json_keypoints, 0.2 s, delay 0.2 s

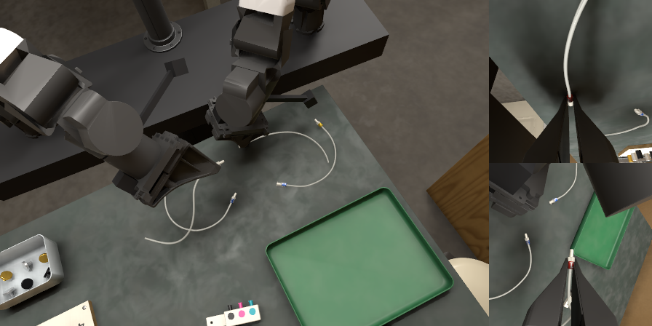R 339 7 151, 43 48 -77, 70 37 62, 6. L 249 77 14, 4 -50 -87, 100 5 2, 6. Camera 573 29 637, -41 5 -91, 35 93 -11
{"right": {"points": [287.6, -50.2, 243.4, 330.0, 2.3, 143.4, 348.0, 11.8, 159.4]}, "left": {"points": [243.4, 136.6, 117.6, 261.8, 77.3, 14.0, 235.4, 76.0, 13.5]}}

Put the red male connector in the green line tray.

{"right": {"points": [287.8, -50.1, 243.6, 332.2, 3.5, 145.4, 346.2, 10.9, 157.7]}, "left": {"points": [245.5, 135.7, 117.8, 272.5, 76.7, 14.6, 230.2, 74.8, 13.4]}}
